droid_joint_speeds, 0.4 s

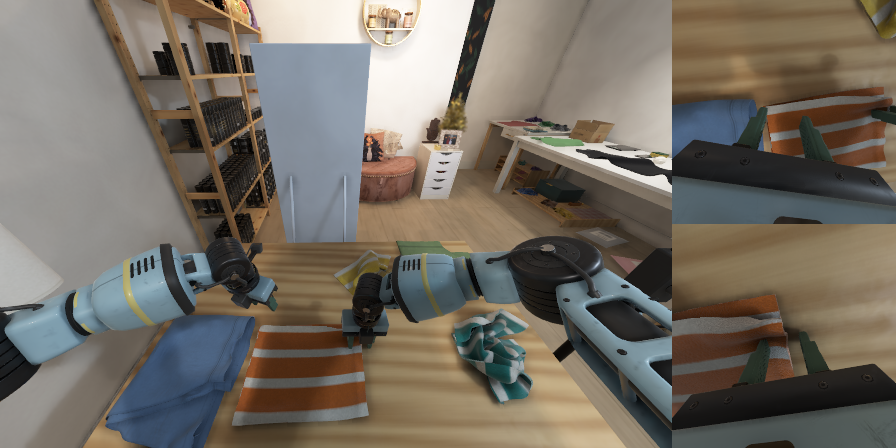R joints 100 18 -120 86 -92 55 70, 469 -87 299, -1 5 -100, -1 -100 -5, 42. L joints 85 39 -80 98 -115 76 36, 530 166 410, 23 -12 -97, -39 -92 2, 46. Torso joints 480. Base. Head -3 34. Camera 150 -5 919, 82 -4 -57, -5 -100 0

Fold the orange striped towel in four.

[-0.02, 0.01, 0.03, -0.01, 0.01, -0.04, -0.03, 0.77, 0.00, 0.00, 0.00, 0.00, 0.00, 0.00, 0.00, 0.58, 0.000, 0.000, 0.000, 0.000, 0.00, 0.00]
